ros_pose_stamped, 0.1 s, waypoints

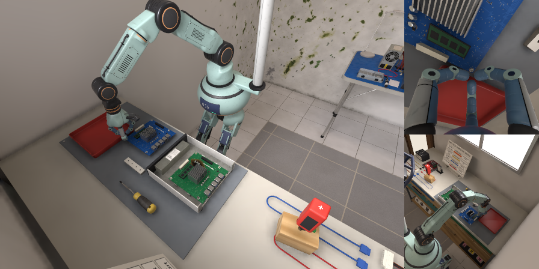R 548 -118 43, 0 0 -100, 100 -1 0, 12, tips 0 -14 132, 12 7 132, -12 7 132. Base. Camera 823 570 703, -54 -44 -72, -61 79 -3
pose: {position: {x: 0.5485, y: -0.1179, z: 0.0426}, orientation: {x: -0.711, y: -0.703, z: -0.001, w: 0.001}}
gripper: {position: 0.0117}
thumb: {thumb_x: 0.0000, thumb_y: -0.0137, thumb_z: 0.1320}
index: {index_x: 0.0123, index_y: 0.0073, index_z: 0.1323}
middle: {middle_x: -0.0117, middle_y: 0.0068, middle_z: 0.1321}
base: {forward: 0.0000, left: 0.0000, turn_left: 0.000}

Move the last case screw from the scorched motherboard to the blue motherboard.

pose: {position: {x: 0.5509, y: -0.0913, z: 0.0728}, orientation: {x: -0.711, y: -0.703, z: -0.001, w: 0.001}}
thumb: {thumb_x: 0.0000, thumb_y: -0.0142, thumb_z: 0.1320}
index: {index_x: 0.0123, index_y: 0.0074, index_z: 0.1323}
middle: {middle_x: -0.0111, middle_y: 0.0060, middle_z: 0.1322}
base: {forward: -0.0003, left: 0.0003, turn_left: 0.000}
